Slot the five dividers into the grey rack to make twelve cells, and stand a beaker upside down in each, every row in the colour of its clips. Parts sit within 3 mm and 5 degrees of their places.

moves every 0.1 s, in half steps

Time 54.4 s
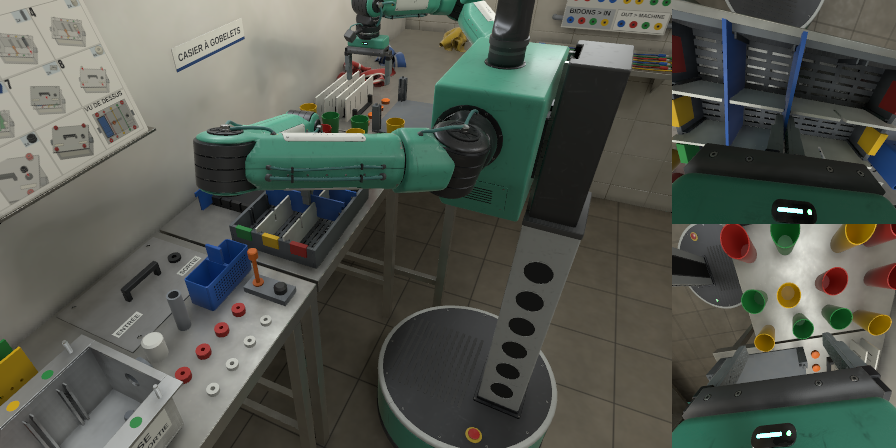C538 R517631588500600500410500543110e594590639 L473678499499600500457500410003e451596412

L502510500
L502510500
L502510500
L501508498
L501508498
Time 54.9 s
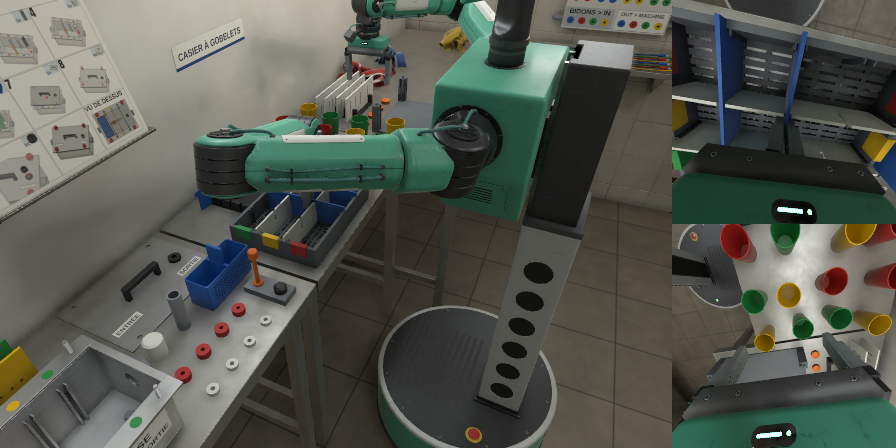C538 R517631588500600500410500543110e594590639 L473681499499600500457500410003e451598413

L502506500
hold
hold
L501502498
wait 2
L502498500
hold
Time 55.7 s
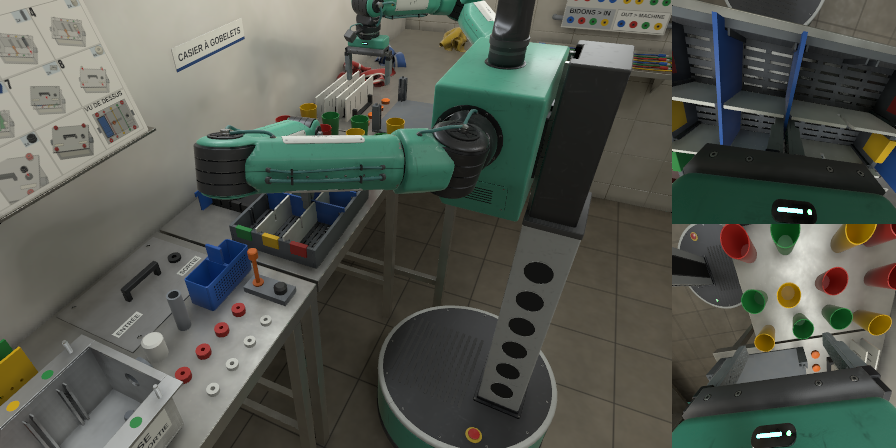C538 R517631588500600500410500543110e594590639 L473682499499600501457500410003e451599413

hold
L501498498
L501498498500500500519
hold
hold
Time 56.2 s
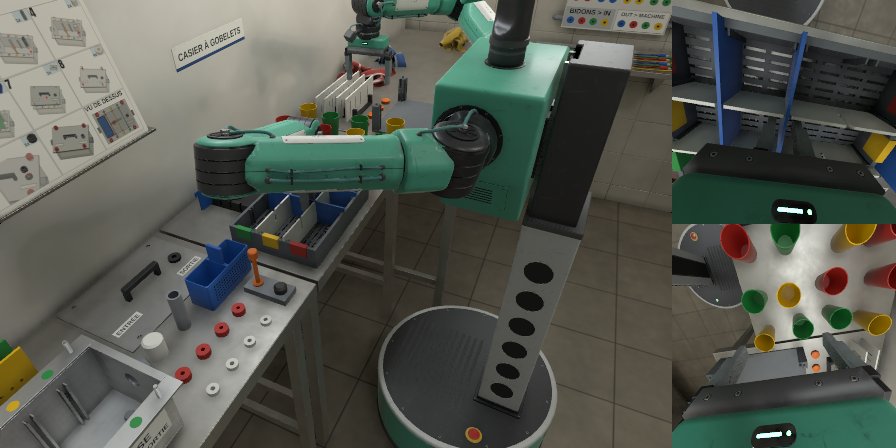C538 R517631588500600500410500543110e594590639 L473682499499600500457500410022e451599413

hold
L502496500
L502486500
L501466498
L498438500500498500500
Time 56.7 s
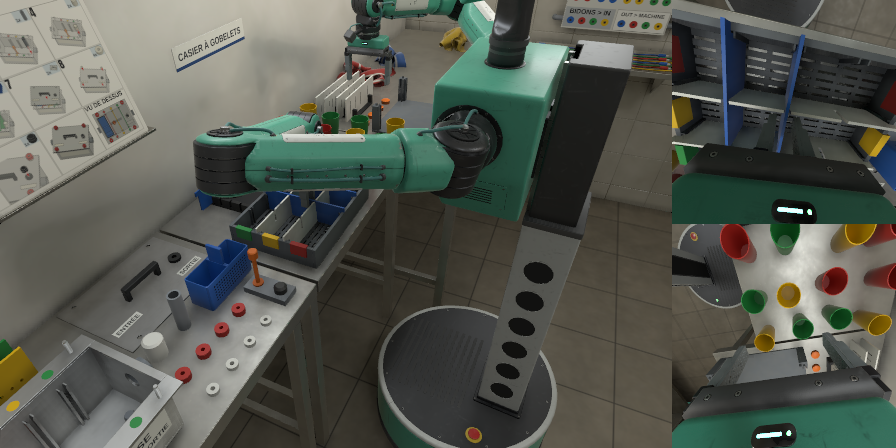C538 R517632588500600500410500543110e594590639 L472677499499600500457500410022e451597412

L491430506500492500500
L474448519500478500500
L458474529500468498500e498488525
L450492538500464500500e496492532
L450498538500462500500
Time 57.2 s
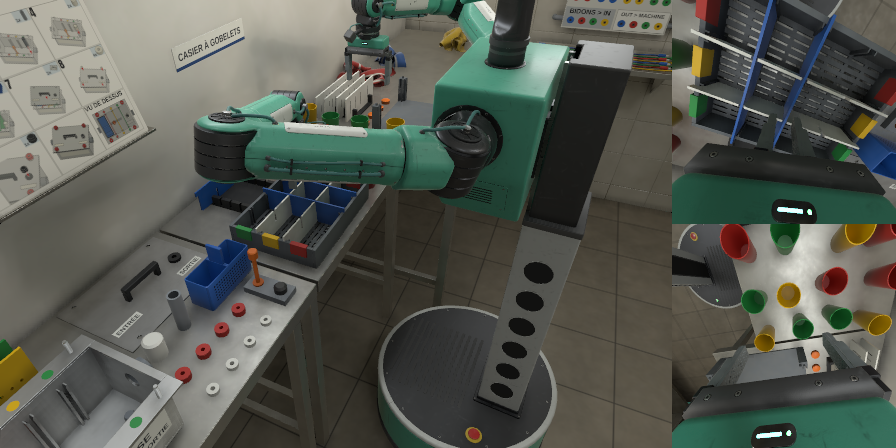C538 R517632588500600500410500543110e594590639 L464667505499600500477500403022e451592415

L452500537500462500500
L451498535500462502500
L451500535500462502500
L451500535500462500500
L452500537500462500500
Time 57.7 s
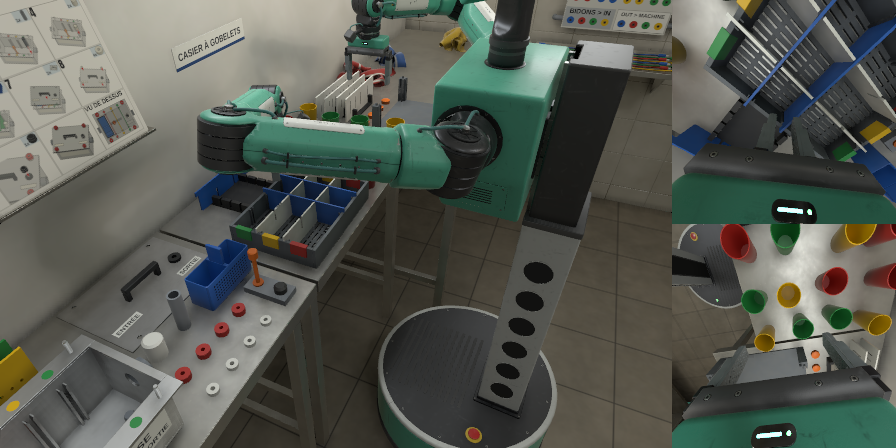C538 R517631588500600500410500543110e594590639 L449668516500600500516500401022e450593424

L451500535500462502500e498500540
L451498535500462502500e499498544
L451498535500462502500
L451500535500462500500
L452500537500462500500
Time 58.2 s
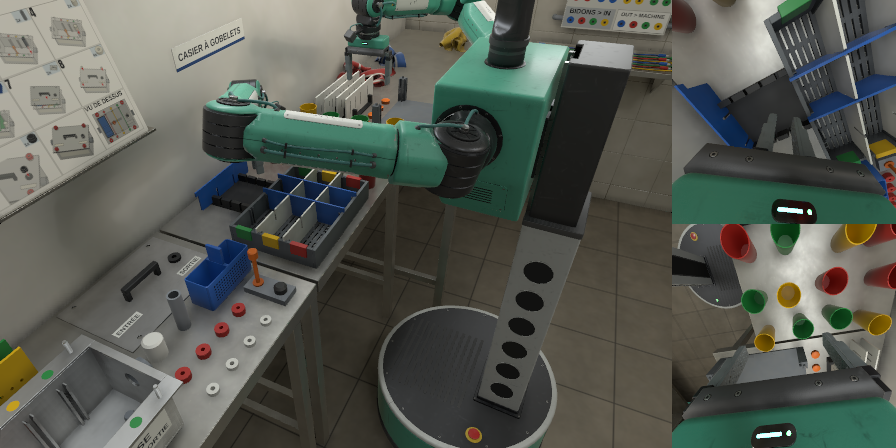C538 R517632588500600500410500543110e594590639 L436668526500600499550499413022e450593435

L452498537500462502500
L451498535500464502500
L451498535502464501500
L451498535502462501500
L451500535500462500500
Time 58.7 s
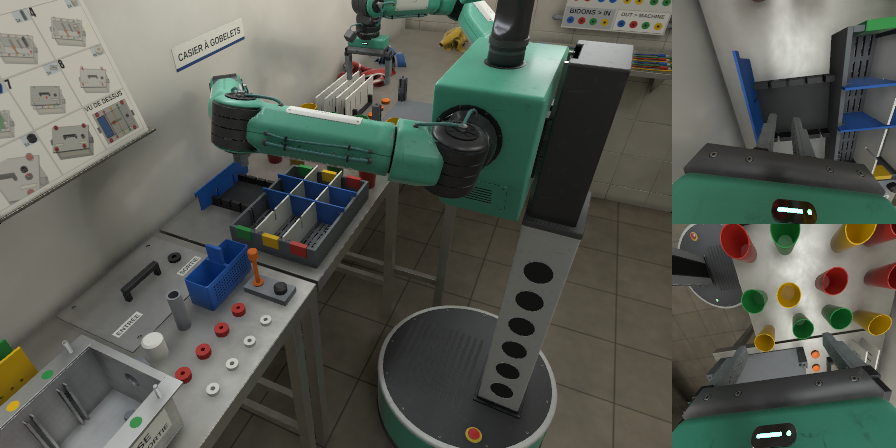C538 R517631588500600500410500543110e594590639 L422668536500600500577500436022e450596447

L455500534500464500500
L460500531500468502500
L467498523500474502500
L479498514500482502500
L489498507500490502500
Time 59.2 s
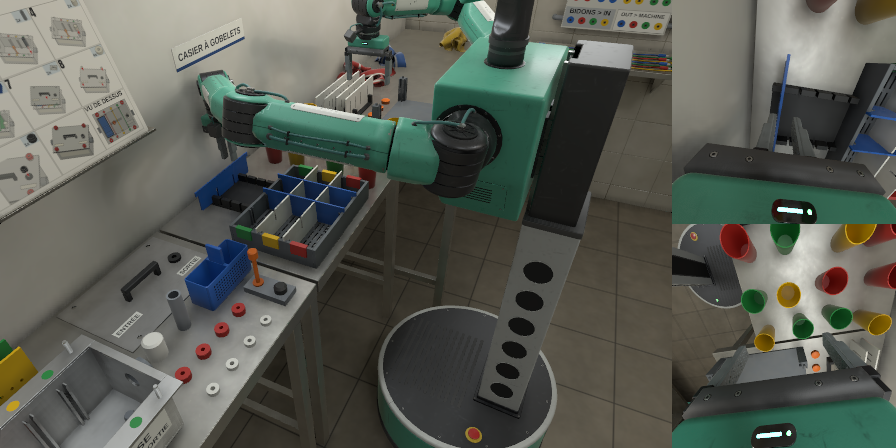C538 R517632588500600500410500543110e594590639 L413668543500600500590500456022e453599459

L496498501
hold
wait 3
L501496496
hold
hold
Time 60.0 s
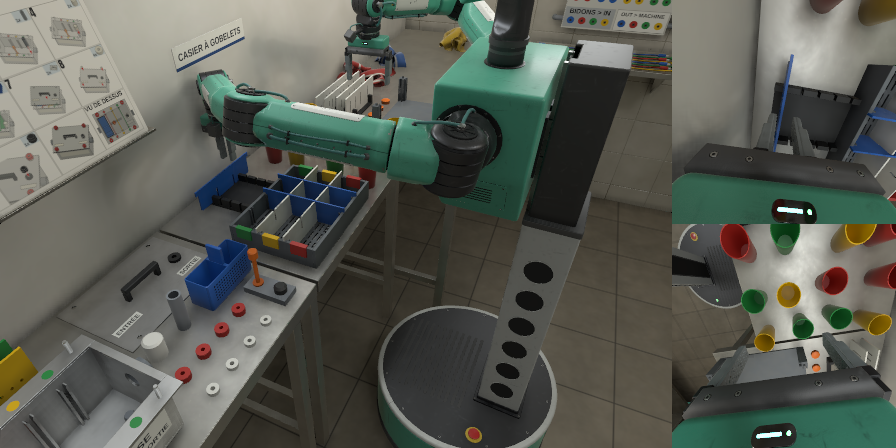C538 R517632588500600500410500543110e594590639 L413668543500600500590500457022e453599460

hold
L498506492
L495514487
L489528482
L489540482
L493542487
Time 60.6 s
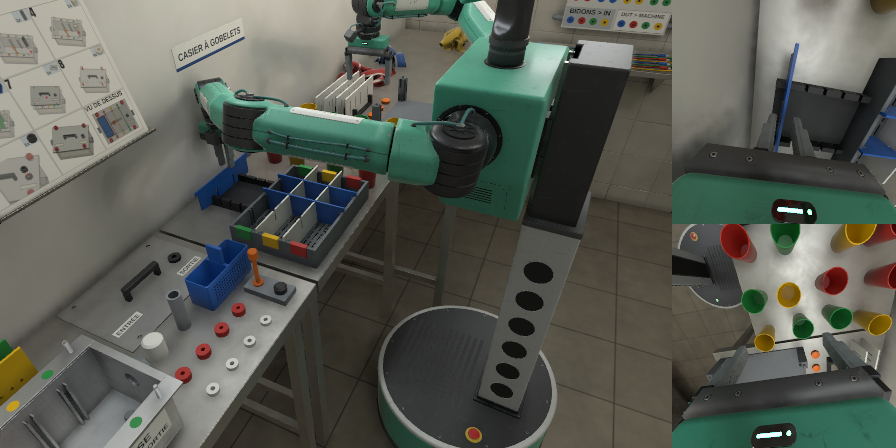C538 R517632588500600500410500543110e594590639 L411674541500600500590500456022e452602458

L498538492e501516512
L501528498e503512512
L502520500
L501510498
hold
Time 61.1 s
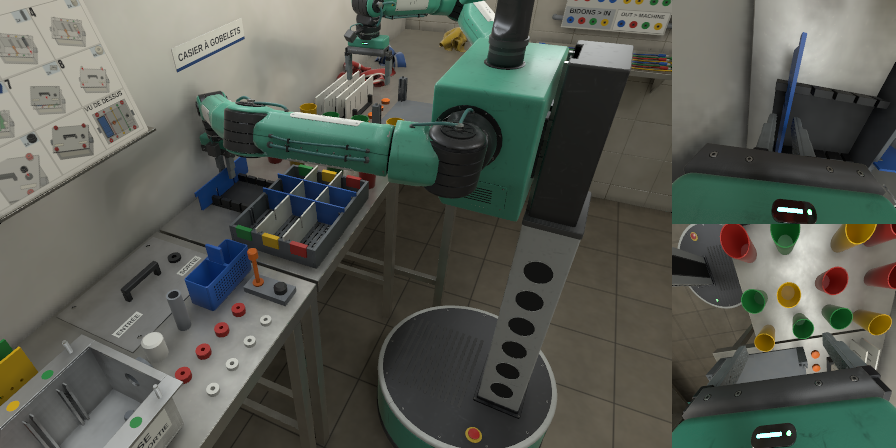C538 R517632588500600500410500543110e594590639 L410681540500600500590500456022e452605459

L501498498500498500478
hold
hold
hold
L503496497
L501486498
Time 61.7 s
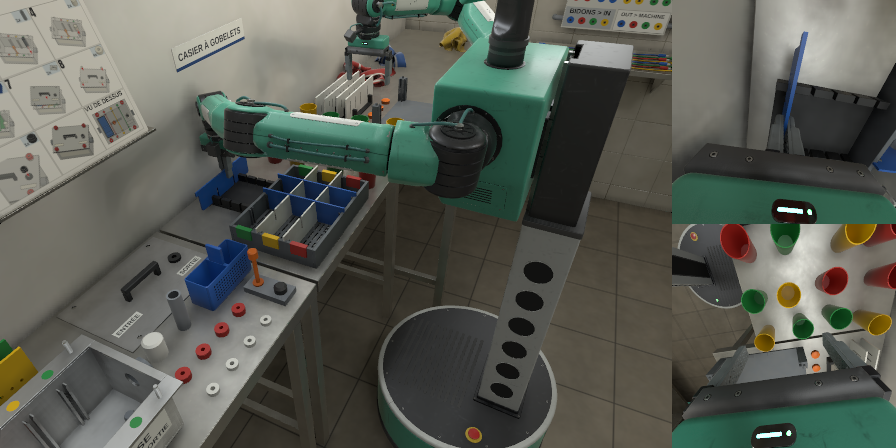C538 R517632588500600500410500543110e594590639 L410681540500600500590500457003e452605459

L501468498
L503438497
L506416492500504500500
L517420479500516500500
L532438463500526500500
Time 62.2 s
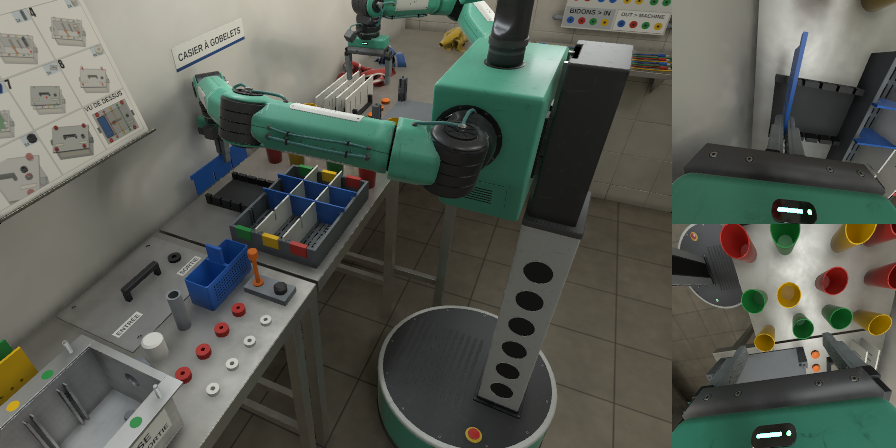C538 R517632588500600500410500543110e594590639 L412666539499600500588500453003e452597455

L541464452500534500500
L546486447500538500500
L548498444500538498500
L548500446500538498500
L546498447500540498500
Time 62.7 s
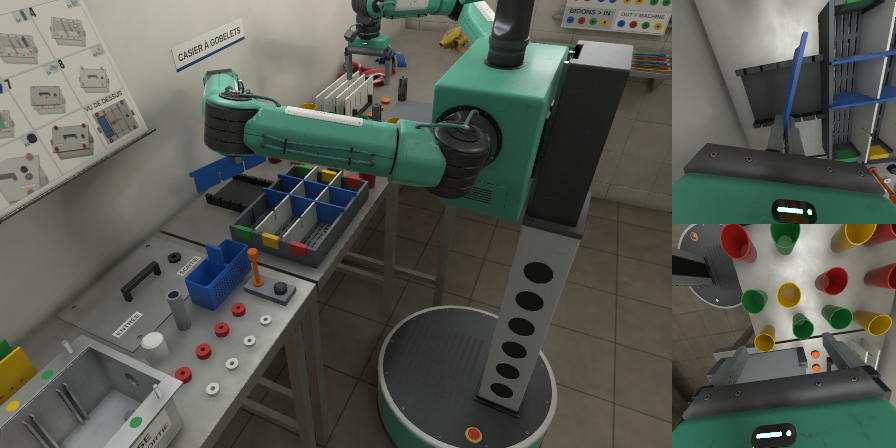C538 R517631588500600500410500543110e594590639 L423661527499600500570501429003e450592437

L548498446500540498500e501492446
L548498446500538498500
R501498498500500500464 L548498446500538500500
R496504491502500500500 L546496447500538500500
R489512480 L546498447500538498500
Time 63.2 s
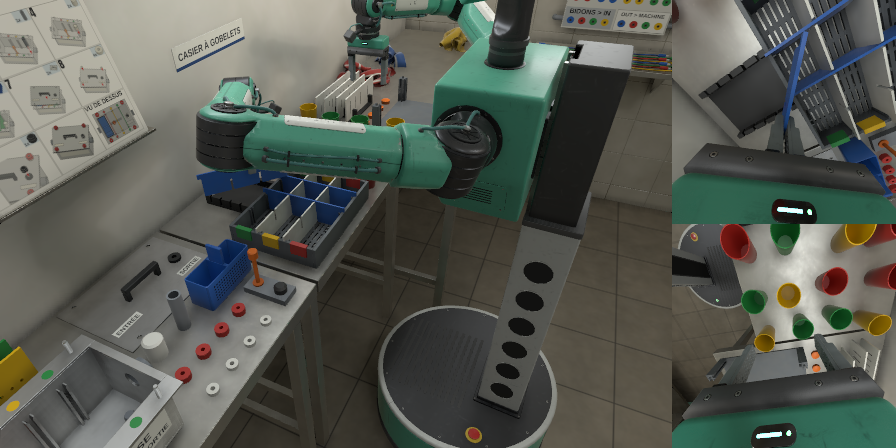C538 R517632587500600500410500543077e593590639 L436661512499600500536501407003e451591421

R478526464506500499500 L546498447500540498500
R469536450507500496500 L547498449500540498500
R459546436509500496500 L547498449500538500500e510498450
R453552429509500496500 L548498446500538500500e512498449
R451554428509500496500 L548498446500538498500e512502451
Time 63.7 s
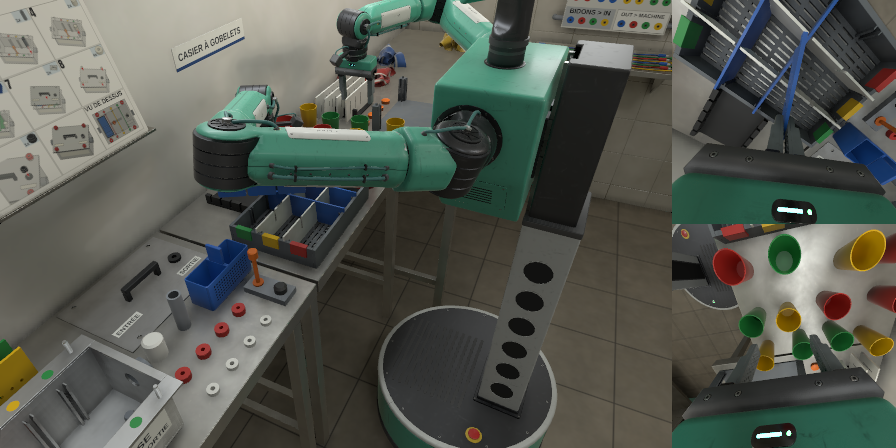C538 R507643574503600507410500543074e573590633 L449661498499600500500500400003e453591406

R451554428511500495500 L548498446500538498500e513506455
R452554428512500497500 L549498448500540500500e515506453
R453554429510500498500 L547498449500538500500e516506450
R457548437508500498500 L544498454500534498500e515506461
R464542447507500496500 L536498464500528498500
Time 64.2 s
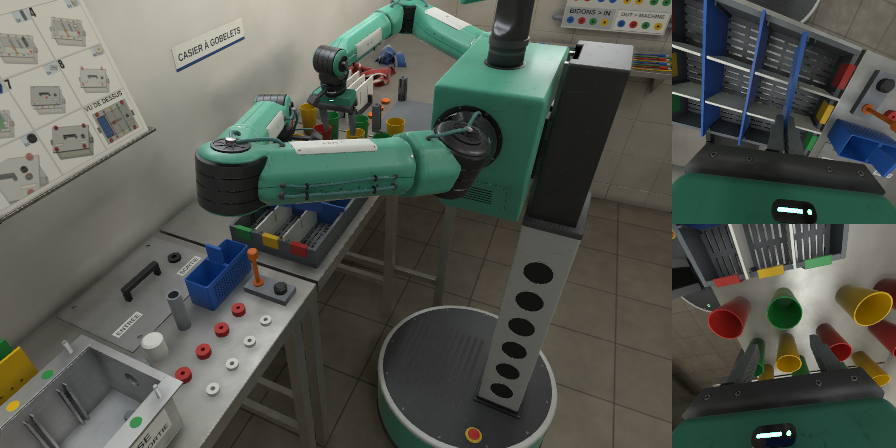C538 R494657555508598516410500543074e546593619 L461662485500600500466500406003e458592393

R476528463 L525504477500520500500
R486518477502500500500 L515510488500510500500
R496506491 L509508496
hold
hold
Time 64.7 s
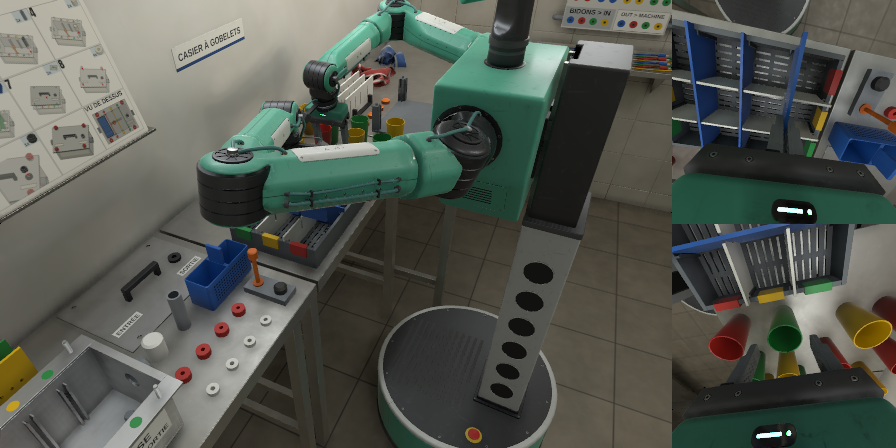C538 R490662549509598518410500543074e539595613 L464664481500600500457500410003e459594389

hold
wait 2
R503498503 L503498503
hold
R503500503 L503498503
hold
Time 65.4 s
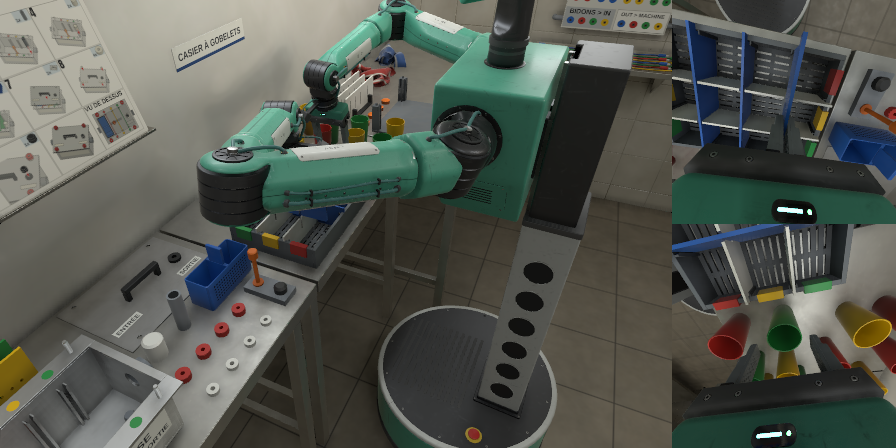C538 R490662550509598518410500543074e539595613 L464664481500600500457500410003e459594390

hold
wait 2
L504502499499502502500
L504506499
L504508499500500502500
L502510500
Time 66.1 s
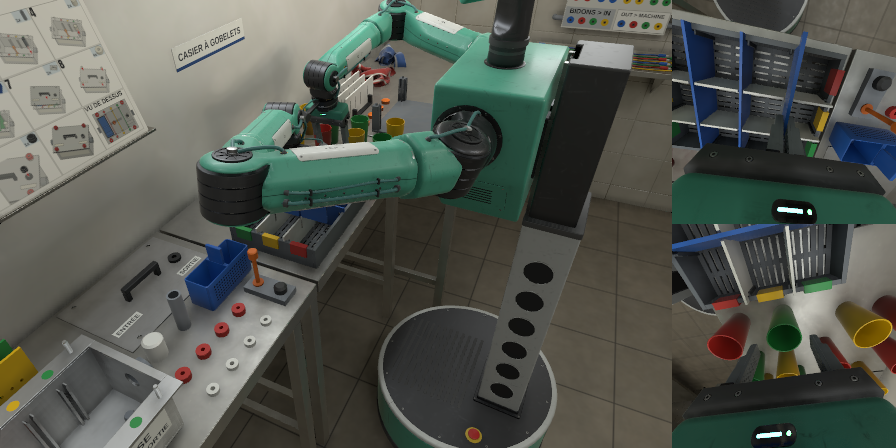C538 R490662550509598518410500543074e539595613 L464665481499600500457500410003e459594390

L502510500
L502510501
L502508501
R504498501 L502508501
L504508499
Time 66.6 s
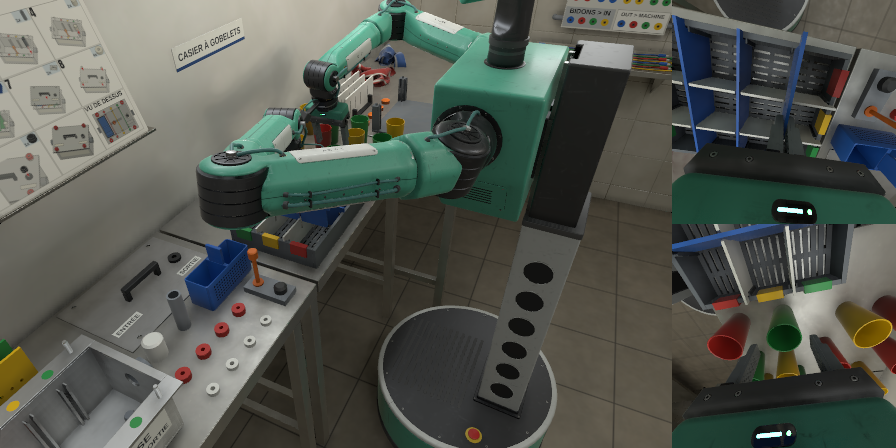C538 R490662550509598518410500543074e539595613 L464668481499600500457500410003e458596390

L504510499
L502510500
L502510501
L502508501
L502508501
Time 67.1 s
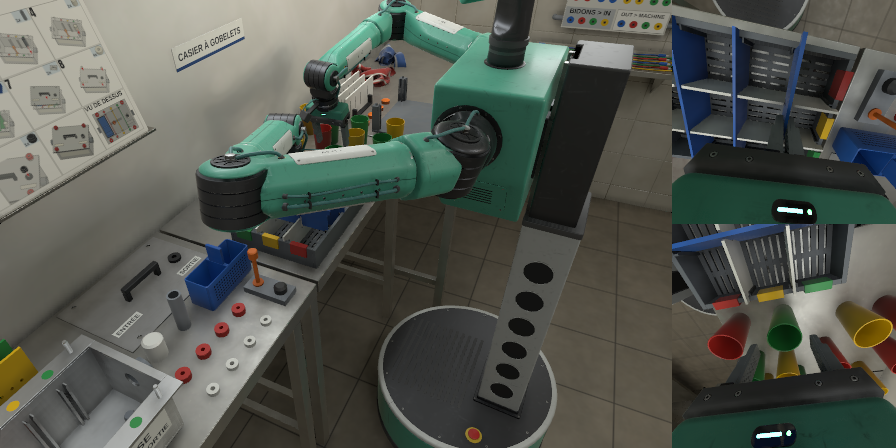C538 R490662550509598518410500543074e540595613 L464671481499600500457500410003e458597391

L502508501
L502510501
L502510500
L504510499
L502508500
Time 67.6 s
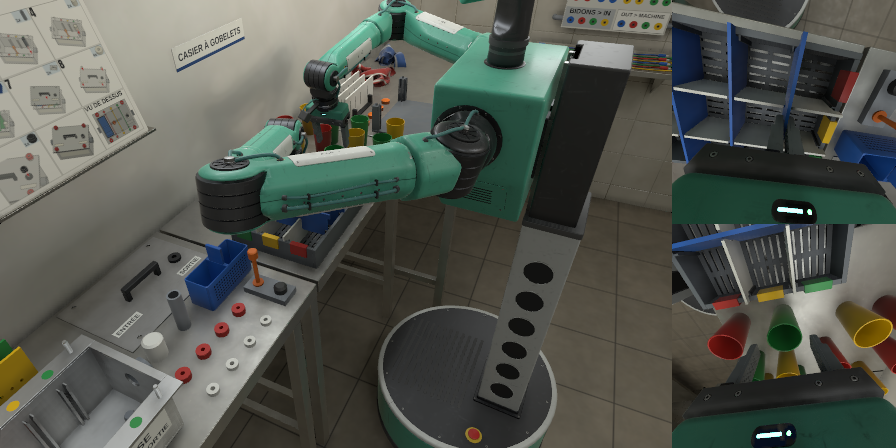C538 R490662550509598518410500543074e540595613 L464674481499600500457500410003e458599391

L502508501
L502510501
L502510501
L502510501e497498505
L502510500
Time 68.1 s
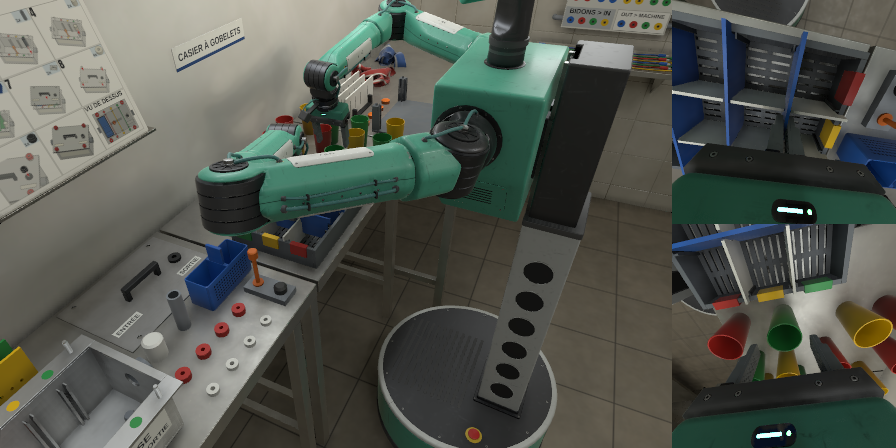C538 R490662550509598518410500543074e540595613 L464678481499600500457500410003e457599392

L502508500
L502508501
L504508501
L502510500
L502510500
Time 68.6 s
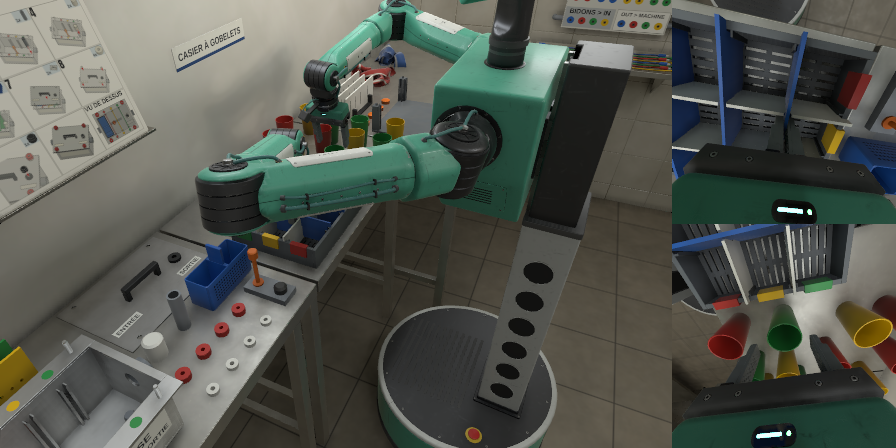C538 R490662550509598518410500543074e540595613 L464681481499600500457500410003e457600392

L502508501
L502504501
L502502500
hold
hold
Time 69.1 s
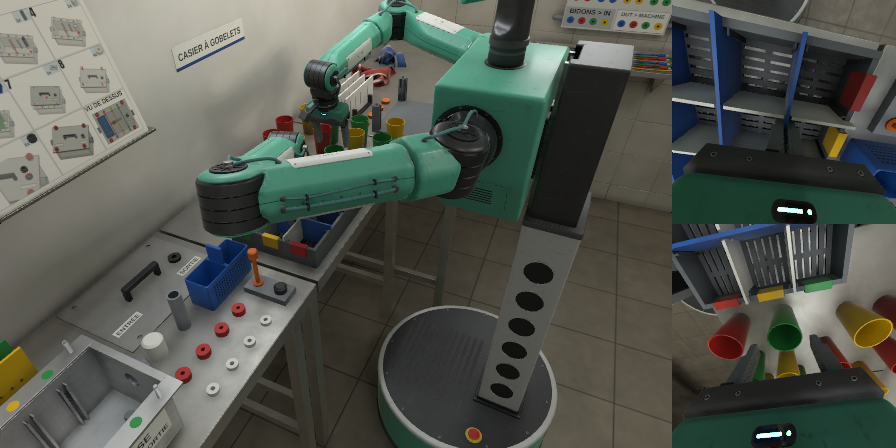C538 R490662550509598518410500543074e540595613 L464682481499600500457500410003e457601392

R503510503
R504522509
R507538513
R507546513500500502500e501520504
R506542509
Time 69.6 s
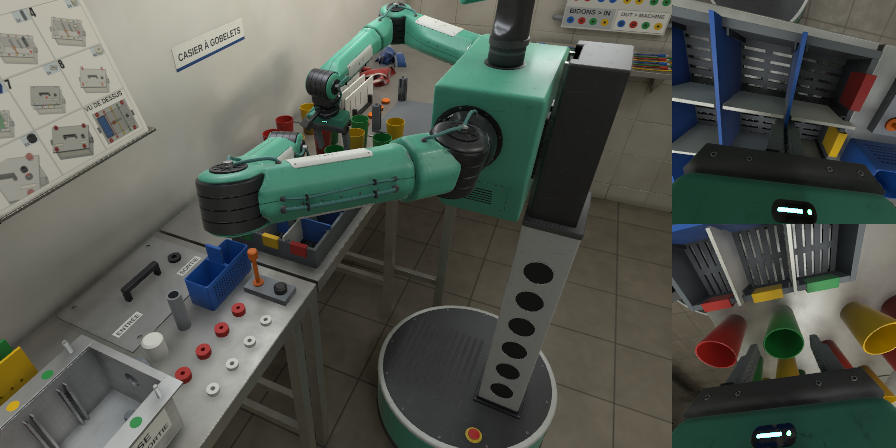C538 R490668552509598518410500543074e540599615 L464682481499600500457500410003e457601392

R505530505
R505516503
hold
hold
hold
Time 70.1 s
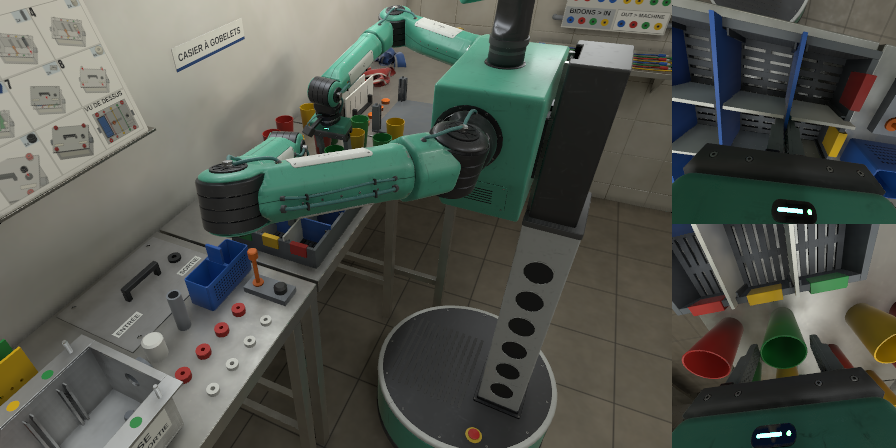C538 R491674553509598519410500543074e540601615 L464682481499600500457500410003e457601392

R502498500500500500479 L502502501500500500519
hold
hold
R502500501500500500492
R502496501 L504494499
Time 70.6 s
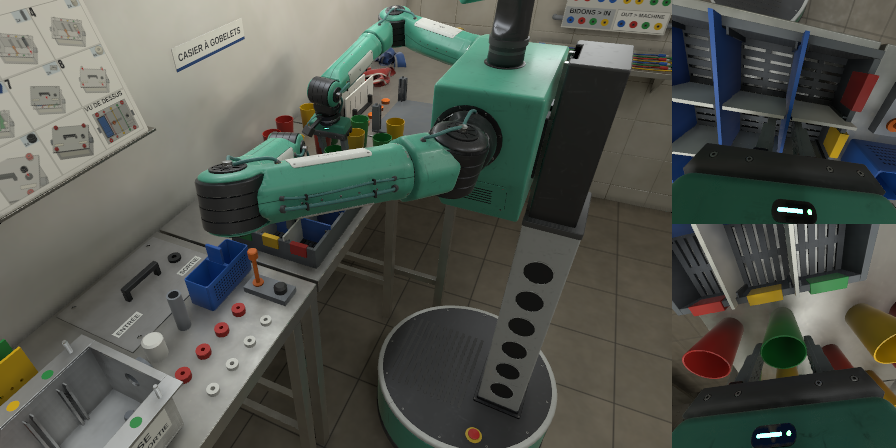C538 R491674553509598518410500543058e540601615 L464682481499600500457500410022e457601393

R502486501 L504484499
R502470500 L502468501
R502444500 L503444503501498498500
R502420500 L505428505502494493540
R502402500 L509438512504488483540
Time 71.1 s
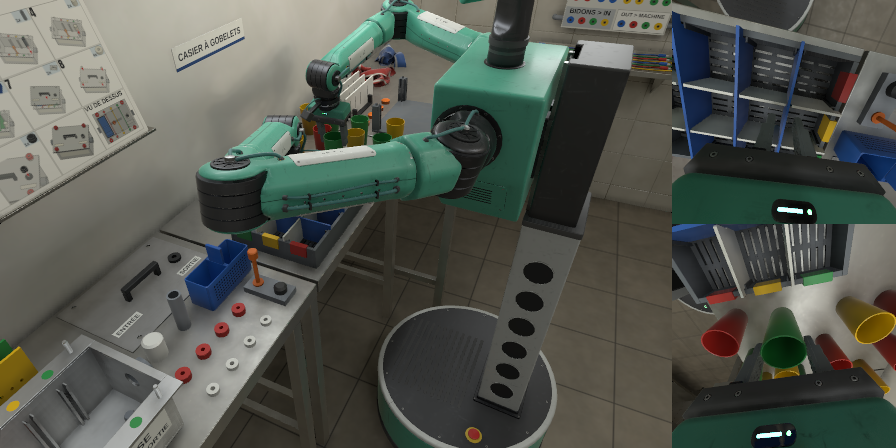C538 R491663553509598519410500543058e542595615 L464672482501600501459502409026e458598390

R502398500497500503500 L511460520508482473538
R499412496486500508500 L512474524511478470500
R496436493476500510500 L512476524511476470500e501504498
R495464489469500514500e540508533 L512474524511476470500
R495482487465500517500 L512474524511478470500
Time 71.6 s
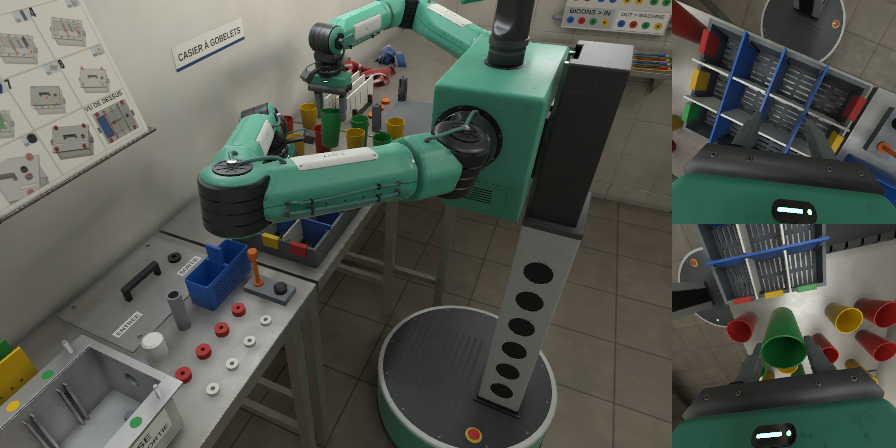C538 R490643551499600500410499543058e549589620 L467663488528595515482520404064e459598388

R495490487465500517500 L512474524511478470500
R495492487465500515500 L510474524511478470500
R495492487465500515500 L510474524510478468500
R497490488465500517500 L510472524510476468500
R497490488465500517500 L510470524509476471500
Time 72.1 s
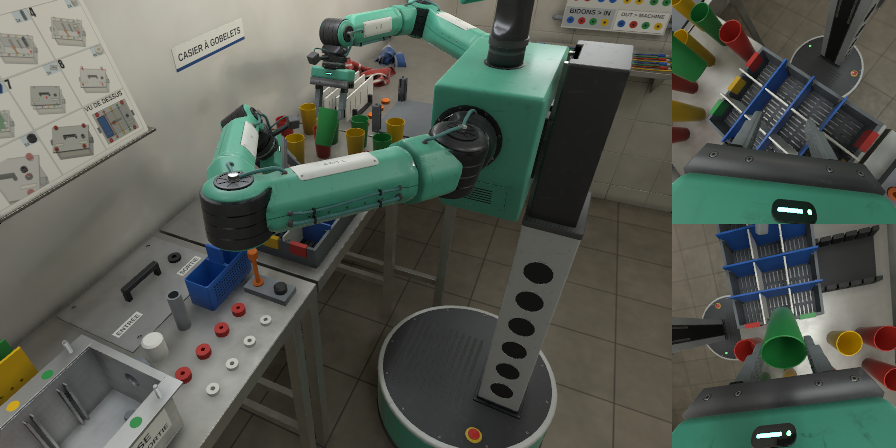C538 R488641548486595471410500543058e560599629 L469657494547583530507530405064e459602386

R495488487465500517500 L510472524511478470500
R495488487465500515500 L510472524511478470500
R495488489465500515500 L508472523511478470500
R495486489465500517500 L506470523511478470500e504512491
R495484489465500517500e535542514 L508472525511476470500e502512493
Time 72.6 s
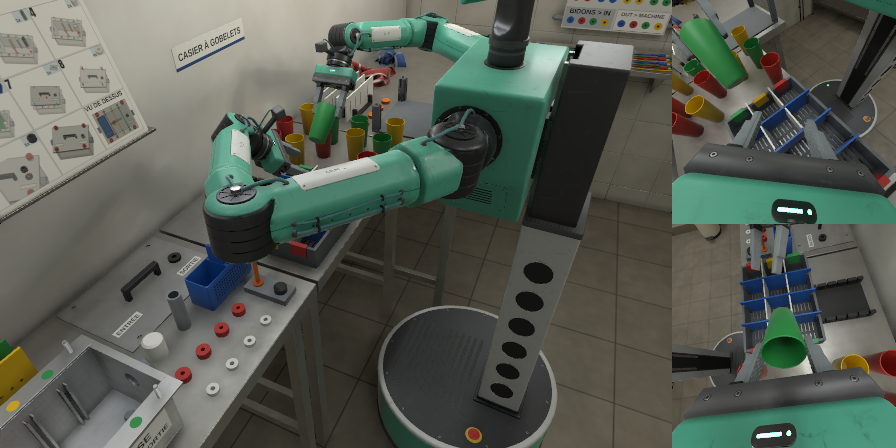C538 R486637544471575441410500543058e571611635 L471649501560562550538533414064e461606383

R497484488465500517500 L506470525511476470500e503514495
R497484488465500517500 L506470523510478468500
R497486488465500517500 L505470521510478468500
R496484491465500515500 L504470524511478470500
R496484491465500515500 L504470524511476470500
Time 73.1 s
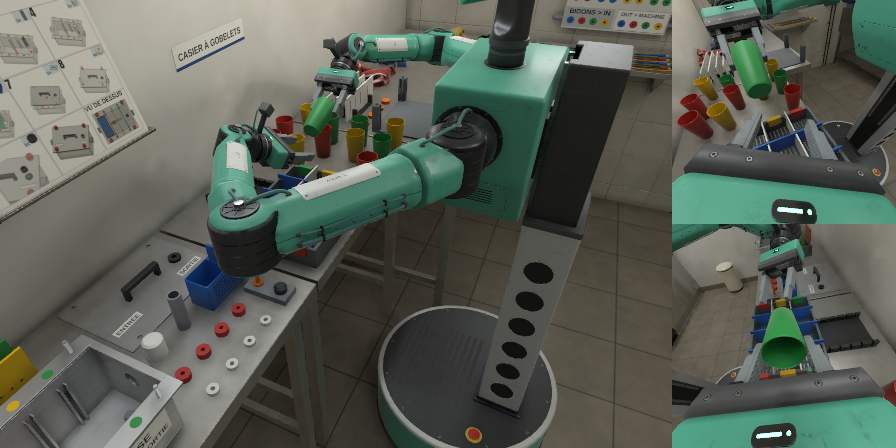C538 R484634542462548421410500543058e579624637 L472641507562538568563526427064e462610381

R496484493467500517500 L504470524511476470500
R498484492469500516500 L504470522511478470500
R500484492471500514500 L504470522511478470500
R499488494478500510500 L502470522511476470500
R500494498487500505500 L502472522511478470500
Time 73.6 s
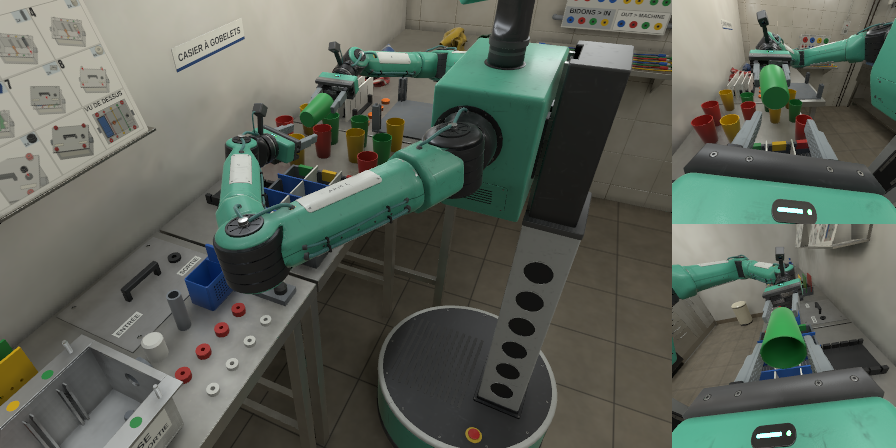C538 R483630540458522412410500543058e584638635 L472633514553514583583512445064e464616378

R502496500 L501472518511480472500
R502496500498500500500 L500476516508482475500
L501482512506486482500
L502488508505490488500
hold
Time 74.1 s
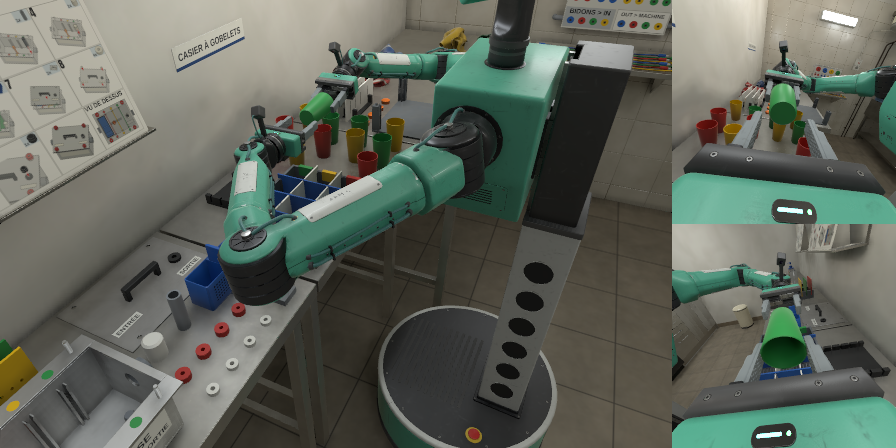C538 R483630540458521412410500543058e584640634 L472629517543500590590500457064e465621376

hold
hold
hold
R503498497
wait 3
L507498513
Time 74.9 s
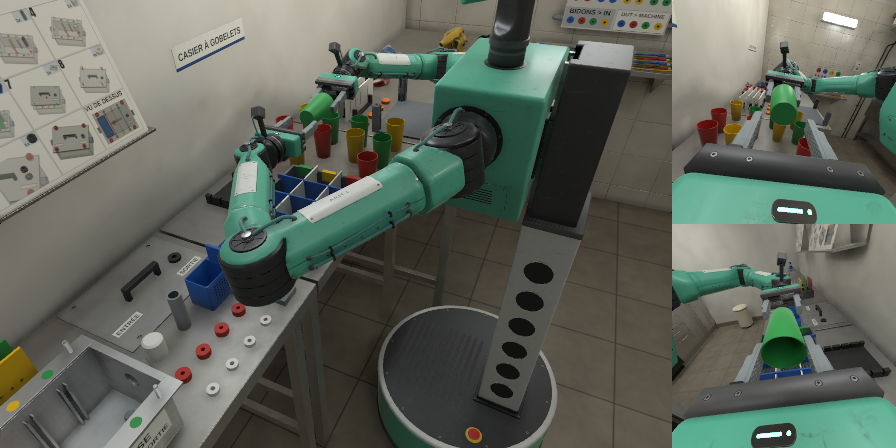C538 R483630540458521412410500543058e584640634 L472629517543500590590500457064e466621376

L515500525500498500500e485498522
R502500500 L520500538
L524498545
L523498542
L518498529
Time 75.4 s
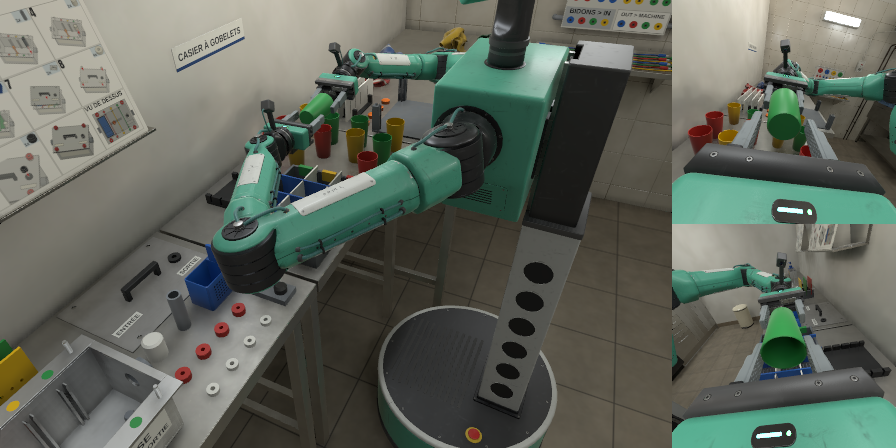C538 R483630540458521412410500543058e584640634 L476629527543500590590500457064e461622384

L510498514
hold
hold
L504500499500500500478
hold
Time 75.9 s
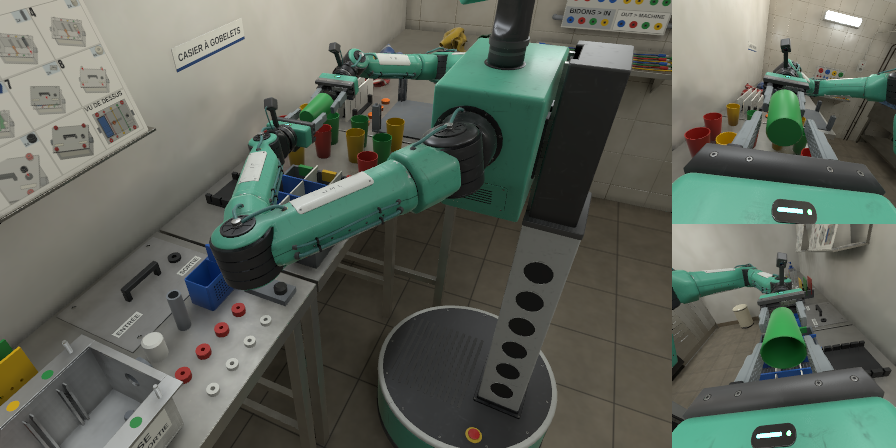C538 R483630540458521412410500543058e584640634 L477629529543500590590500457064e460622386

L502498500
hold
R502498500500500500517
hold
L504498499500500500490
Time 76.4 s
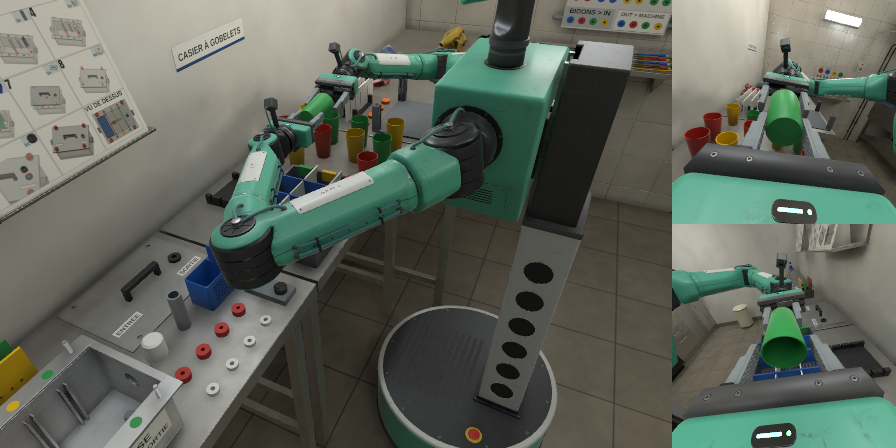C538 R483630540458521412410500543075e584640634 L477629529543500590590500457048e460622386

hold
R504498501 L501498498
R509496510 L497498488
R516494521502500500500 L490498476
R523500525510500498500 L482502461493500504500
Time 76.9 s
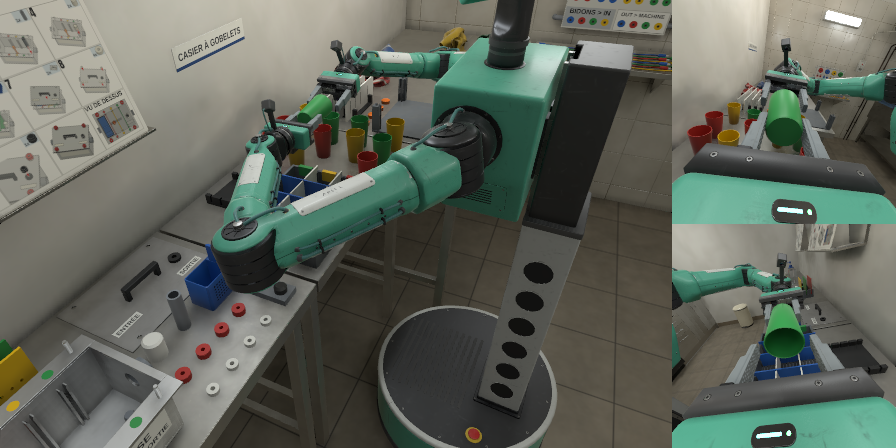C538 R484630542458521412410500543075e586640635 L476629526543500590590500457048e461622384

R529510524521500493500 L474506455484500508500
R528520511529500486500 L473510459474500513500
R526528497533500483500 L473514466469502516500
R524532490535500483500e481444507 L472514470465502517500e503426495
R524532490537500482500e476444504 L472514470465500517500e504428501
